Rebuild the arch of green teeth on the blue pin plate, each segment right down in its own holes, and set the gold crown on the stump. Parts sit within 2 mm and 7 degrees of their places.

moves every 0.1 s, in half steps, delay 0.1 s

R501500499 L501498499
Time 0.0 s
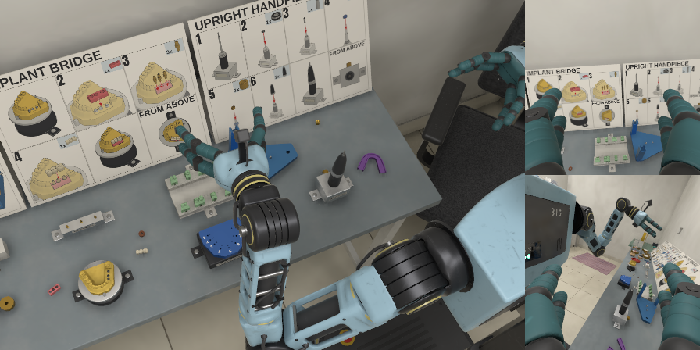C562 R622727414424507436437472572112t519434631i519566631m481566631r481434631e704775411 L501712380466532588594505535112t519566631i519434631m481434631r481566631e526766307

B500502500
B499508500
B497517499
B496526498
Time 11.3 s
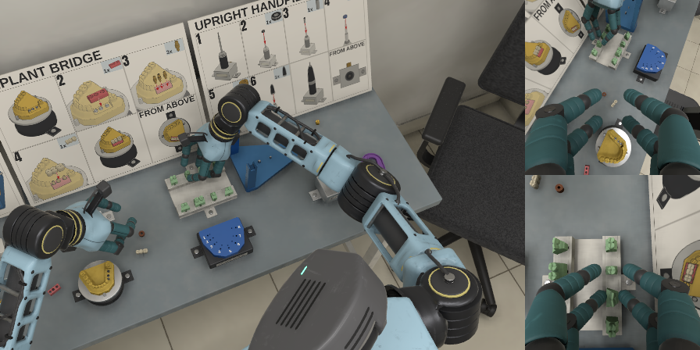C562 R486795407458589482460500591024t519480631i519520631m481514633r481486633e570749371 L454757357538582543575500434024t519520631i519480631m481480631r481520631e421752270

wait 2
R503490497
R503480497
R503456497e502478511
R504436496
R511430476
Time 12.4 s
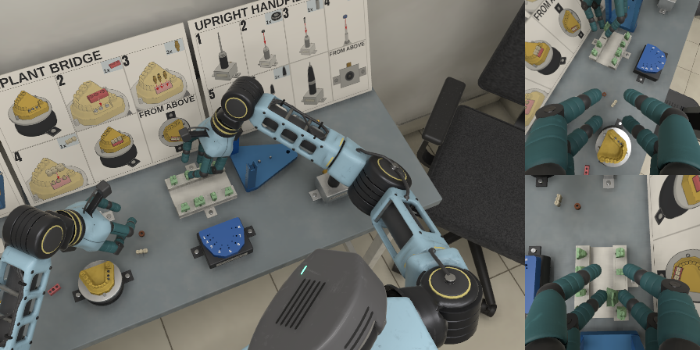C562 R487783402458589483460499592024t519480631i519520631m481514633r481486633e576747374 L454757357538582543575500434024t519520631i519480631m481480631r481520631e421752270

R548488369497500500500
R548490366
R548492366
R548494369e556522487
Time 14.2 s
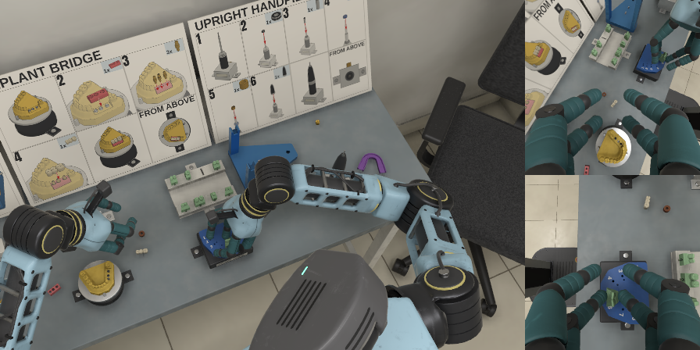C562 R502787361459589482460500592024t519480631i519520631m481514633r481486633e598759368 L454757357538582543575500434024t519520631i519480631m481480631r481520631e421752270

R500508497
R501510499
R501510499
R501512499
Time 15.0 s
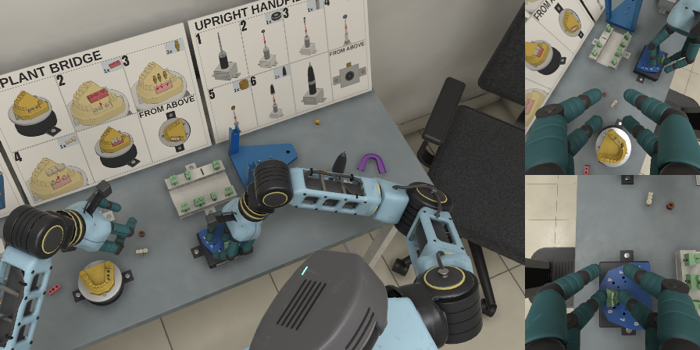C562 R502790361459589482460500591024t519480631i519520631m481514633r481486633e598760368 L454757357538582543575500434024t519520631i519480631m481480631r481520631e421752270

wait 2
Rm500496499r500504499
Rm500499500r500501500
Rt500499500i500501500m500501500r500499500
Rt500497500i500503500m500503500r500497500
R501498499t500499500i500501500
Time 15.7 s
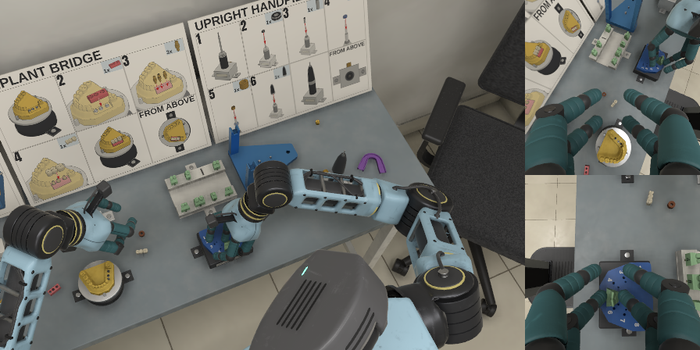C562 R502790361459589482460500592024t519480631i519520631m481514633r481486633e598760368 L454757357538582543575500434024t519520631i519480631m481480631r481520631e421752270

R501490499t500501500i500499500
R501476499t500502500m500502500r500498500
R498462504i500499500m500506499r500494499
R479462522498500504500
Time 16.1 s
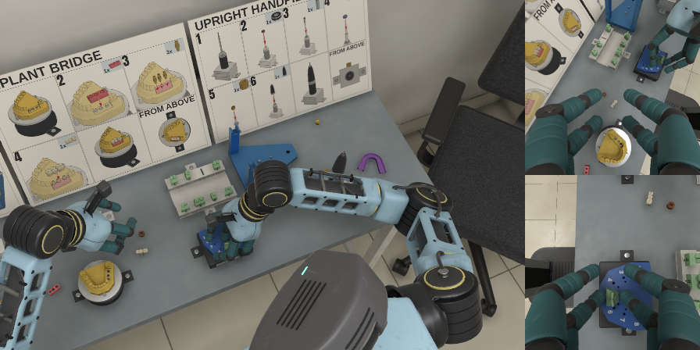C562 R502789361459589482460500592025t519479631i519520631m481517633r481483633e598760368 L454757357538582543575500434024t519520631i519480631m481480631r481520631e421752270

R457472545497500506500m500503499r500497499
R433484567497500508500r500500499
R419494583497500511500
R411500590497500511500
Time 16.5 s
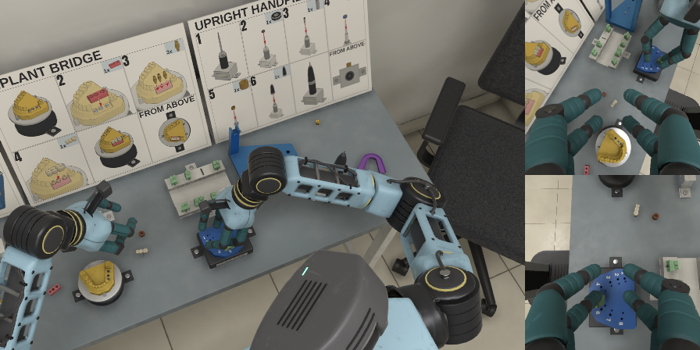C562 R497785366457588480460501591024t519480631i519520631m481521632r481479632e593758369 L454757357537582543575500434024t519520631i519480631m481480631r481520631e421752270

R410506591497500511500
R423518579498500510500m500499499
R439532561500500508500
R463544537
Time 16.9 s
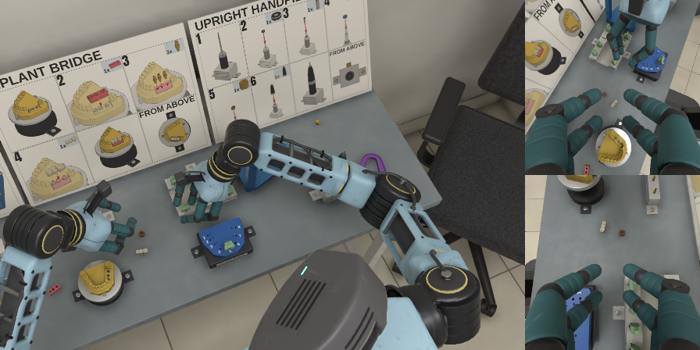C562 R483785380453585477459502591024t519480631i519520631m481520632r481480631e580755370 L454757357537582543575500434024t519520631i519480631m481480631r481520631e421752270

R482548519
R494544508
R500536503
hold
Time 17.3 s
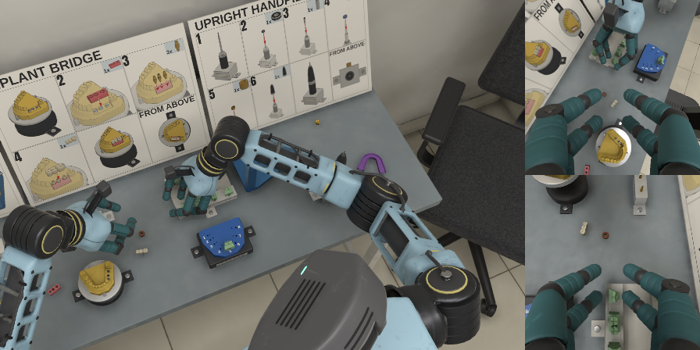C562 R478792384451584477459501591024t519480631i519520631m481520631r481480631e575756369 L454757357538582543575500434024t519520631i519480631m481480631r481520631e421752270

R501512499
hold
hold
hold
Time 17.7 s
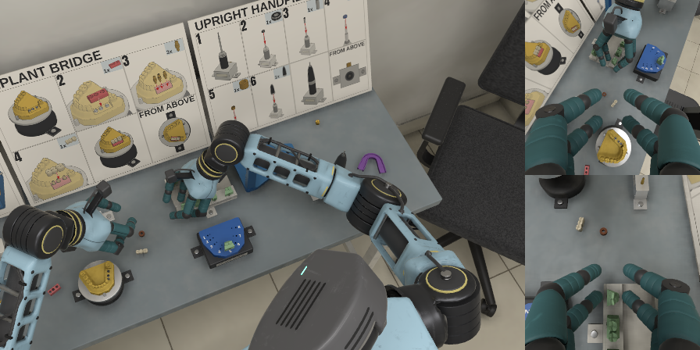C562 R478795384451584478459500591024t519480631i519520631m481520631r481480631e575757368 L454757357538582543575500434024t519520631i519480631m481480631r481520631e421752270

hold
Rm500497501r500503501
hold
Rm500497501r500503501
Rm500497501r500504500
Rm500496500r500505500
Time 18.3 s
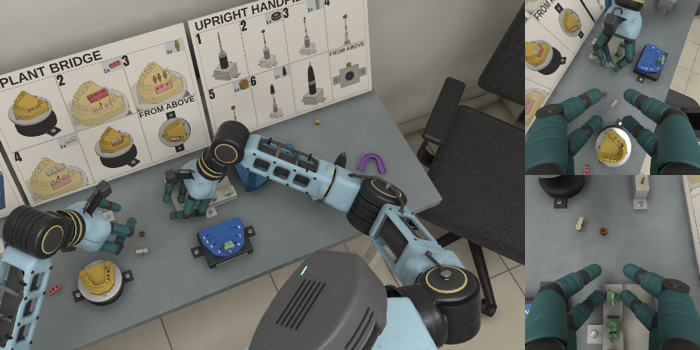C562 R478795384451584478459500591024t519480631i519520631m481517632r481482632e575757368 L454757357538582543575500434024t519520631i519480631m481480631r481520631e421752270

Rm500496500r500505500
Rm500495499r500505499
Rr500506498
Rm500495499
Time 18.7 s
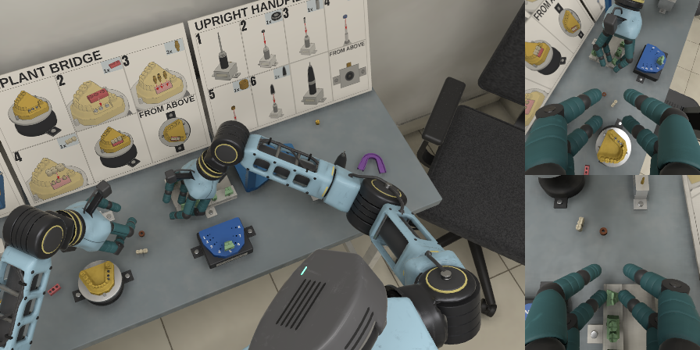C562 R478795384451584478459500591024t519480631i519520631m481514632r481486633e575757368 L454757357538582543575500434024t519520631i519480631m481480631r481520631e421752270

hold
Rr500505499
hold
Rm500495499
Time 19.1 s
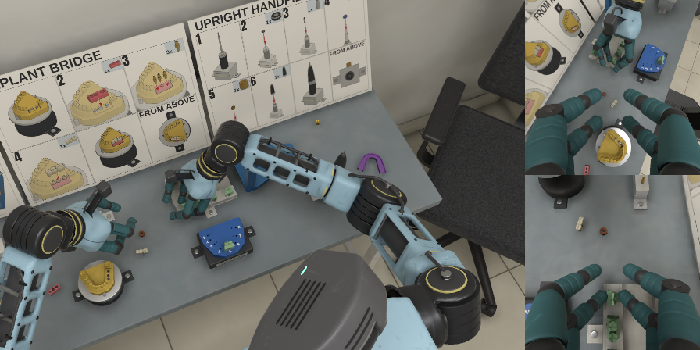C562 R478795384451584478459500591024t519480631i519520631m481514633r481486632e575757368 L454757357538582543575500434024t519520631i519480631m481480631r481520631e421752270

hold
hold
R503490500
R503480500
R503454500
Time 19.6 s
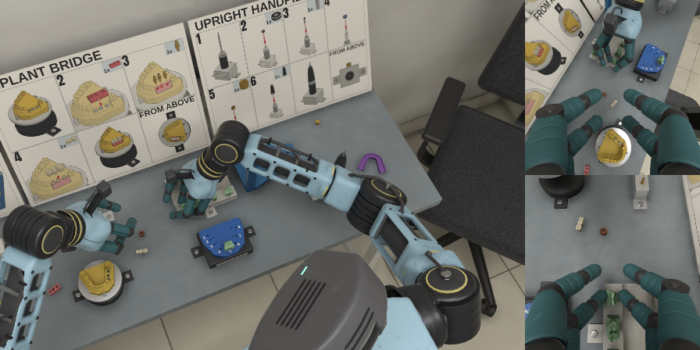C562 R478795384451584478459500591024t519480631i519520631m481514633r481486633e575757368 L454757357538582543575500434024t519520631i519480631m481480631r481520631e421752270

R504434496499502501500
R512428486499510501500e518480516
R524438476499520501500
R534456463500532500500
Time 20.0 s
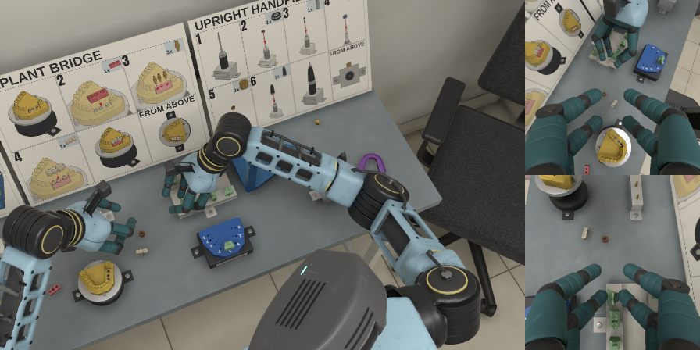C562 R478786384450584479461500592024t519480631i519520631m481514633r481486633e576755370 L454757357538582543575500434024t519520631i519480631m481480631r481520631e421752270

R543474452500542500500
R547484448500548500500
R549490444500550500500
R551490443499550501500
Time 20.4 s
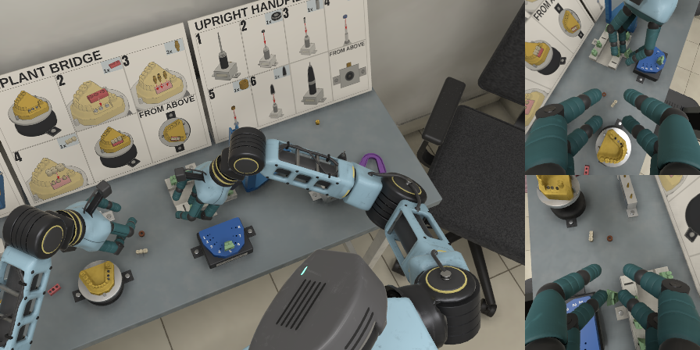C562 R484781378447584491482499598024t519480631i519520631m481514633r481486633e585756370 L454757357538582543575500434024t519520631i519480631m481480631r481520631e421752270

R551492443497550500500
R552492441497550500500
R552492444499548499500
R546498450500544500500
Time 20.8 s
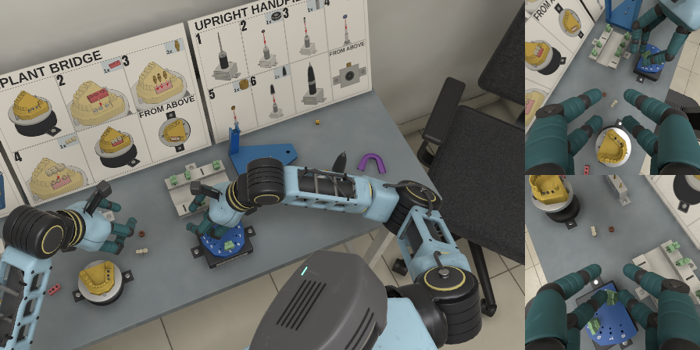C562 R492780370446584505509500600024t519480631i519520631m481514633r481486633e593760368 L454757357538582543575500434024t519520631i519480631m481480631r481520631e421752270

R540506458500538500500
R527518470500526500500
R516526482
R507522490
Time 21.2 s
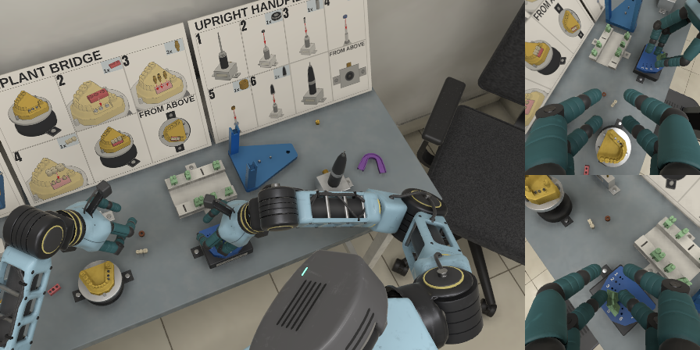C562 R497781364447584515528500596024t519480631i519520631m481514633r481486633e597763366 L454757357538582543575500434024t519520631i519480631m481480631r481520631e421752270

R504514496
hold
hold
hold
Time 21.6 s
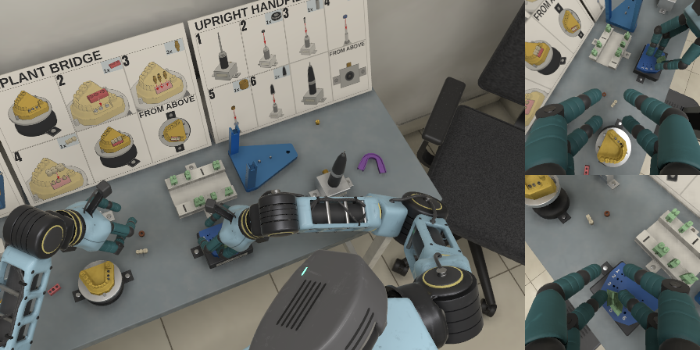C562 R498784363448584516529500596024t519480631i519520631m481514633r481486633e597764365 L454757357538582543575500434024t519520631i519480631m481480631r481520631e421752270

R503502500500502500500
R503506500
R503514500
R503518497
R503518497
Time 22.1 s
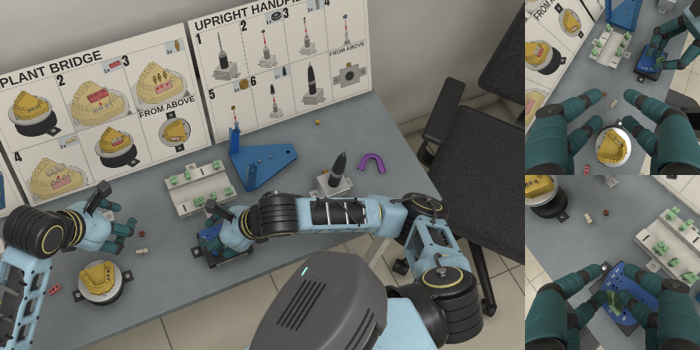C562 R498785363448584516530500595024t519480631i519520631m481514633r481486633e598764365 L454757357538582543575500434024t519520631i519480631m481480631r481520631e421752270

R503514497
R504512499
R504512499
R504512499
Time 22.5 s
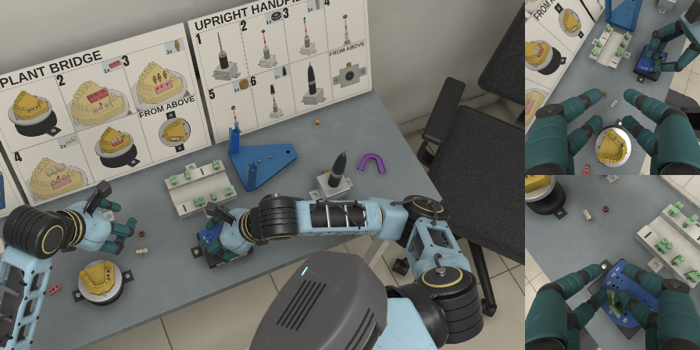C562 R498787363448584516530500595024t519480631i519520631m481514633r481486633e599765364 L454757357538582543575500434024t519520631i519480631m481480631r481520631e421752270

R501514499
R501512499
R501510499
hold
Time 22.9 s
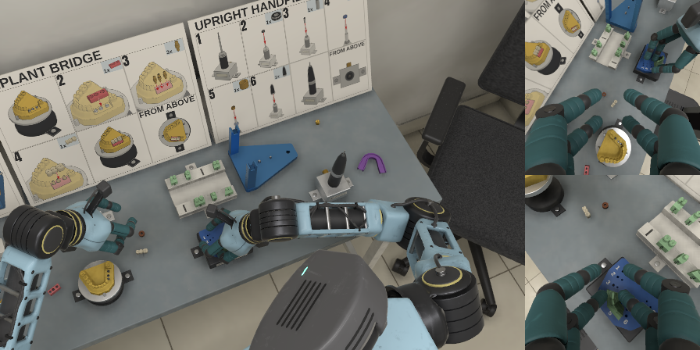C562 R498790363448584516530500595024t519480631i519520631m481514633r481486633e599766363 L454757357538582543575500434024t519520631i519480631m481480631r481520631e421752270

hold
hold
Rm500498499r500503499
Rm500501500r500501500
Rt500498500i500502500m500502500r500498500
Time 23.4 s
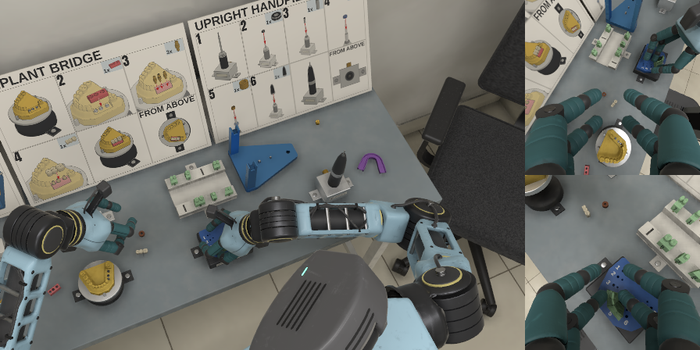C562 R498790363448584516530500595024t519480631i519520631m481514633r481486633e599766363 L454757357538582543575500434024t519520631i519480631m481480631r481520631e421752270

Rm500503500r500497500
Rt500501500i500499500
Ri500499500
R501494499m500502500r500498500 L507500502500502500500
